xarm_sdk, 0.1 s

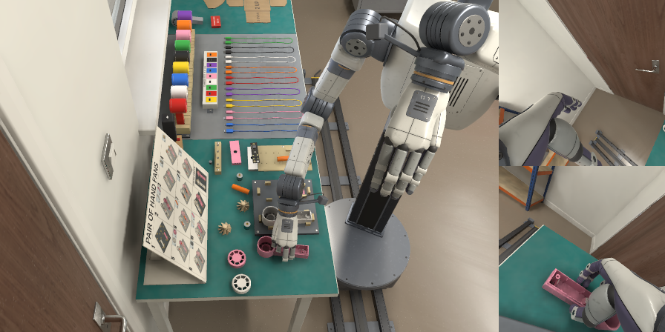R 449 -232 27, 0 0 -100, 95 32 0, 39, tips 15 20 124, 24 73 125, 7 75 125, -10 40 66, -21 39 59. L 597 -68 758, 0 0 -100, -100 0 0, 96, tips 15 12 123, 21 -106 124, 4 -106 125, -13 -107 122, -28 -104 102. Base. Camera 1110 -102 1342, -55 -23 -80, -41 91 2
right.set_servo_cartesian([448.8, -231.6, 27.0, 179.8, 0.1, 108.9])
right.set_gripper_position(349)
right.move_thumb(15.2, 19.8, 124.1)
right.move_index(23.8, 73.5, 125.2)
right.move_middle(6.7, 74.9, 124.7)
right.move_ring(-9.9, 40.5, 66.1)
right.move_little(-21.3, 38.8, 59.3)
left.set_servo_cartesian([597.4, -68.1, 757.6, 180.0, 0.0, -90.0])
left.set_gripper_position(850)
left.move_thumb(15.0, 12.0, 123.1)
left.move_index(21.1, -105.7, 124.2)
left.move_middle(4.0, -106.2, 125.3)
left.move_ring(-12.6, -106.9, 121.5)
left.move_little(-28.2, -104.4, 102.2)
base.move(0.0, 0.0, 0.0)

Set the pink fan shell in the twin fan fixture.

right.set_servo_cartesian([448.7, -231.6, 27.1, 179.8, 0.1, 108.9])
right.set_gripper_position(294)
right.move_thumb(15.3, 22.8, 124.1)
right.move_index(23.7, 69.0, 125.2)
right.move_middle(6.7, 70.9, 124.7)
right.move_ring(-9.9, 40.5, 66.3)
right.move_little(-21.0, 38.5, 59.2)
left.set_servo_cartesian([597.3, -68.1, 757.6, 180.0, 0.0, -90.0])
base.move(-0.1, -0.1, 0.0)
